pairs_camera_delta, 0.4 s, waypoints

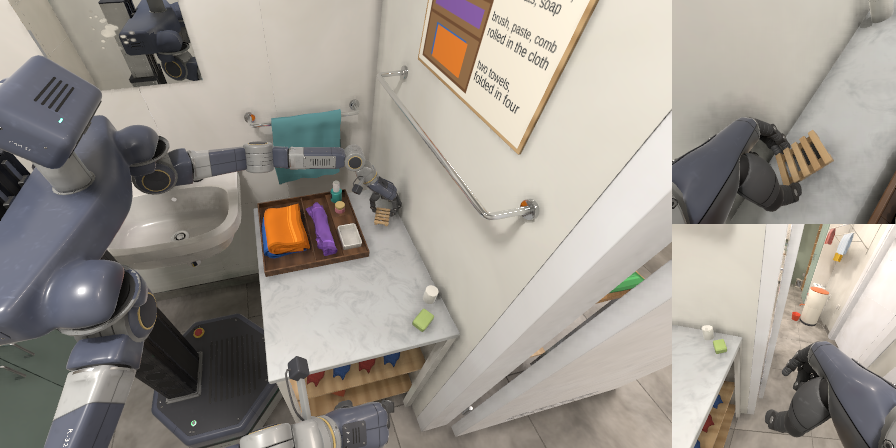R 56 334 585, 14 29 95, 99 -8 -12, 34, tips 15 13 125, 15 80 125, 6 43 74, -10 40 66, -21 39 60. L 169 -48 1137, 2 65 76, -98 -14 14, 45, tips 15 -17 124, 24 -77 125, 6 -78 125, -10 -41 57, -21 -40 52. Base. Camera 850, -1 -67 -74

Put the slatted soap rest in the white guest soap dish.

R: position x=+0 y=+0 z=+0 rotation rx=-0.1 ry=-0.1 rz=+0.0 grip=-1 thumb thumb_x=+0 thumb_y=+0 thumb_z=+0 index index_x=+0 index_y=+0 index_z=+0 middle middle_x=+0 middle_y=+0 middle_z=+0 ring ring_x=+0 ring_y=+0 ring_z=+0 little little_x=+0 little_y=+0 little_z=+0 | L: position x=-18 y=-16 z=-33 rotation rx=+2.4 ry=-2.2 rz=-1.8 grip=-14 thumb thumb_x=+1 thumb_y=-11 thumb_z=-2 index index_x=-1 index_y=+6 index_z=+0 middle middle_x=+0 middle_y=+5 middle_z=-1 ring ring_x=-1 ring_y=-1 ring_z=-1 little little_x=+0 little_y=-1 little_z=-1 | base forward=+0 left=+0 turn_left=+0.0
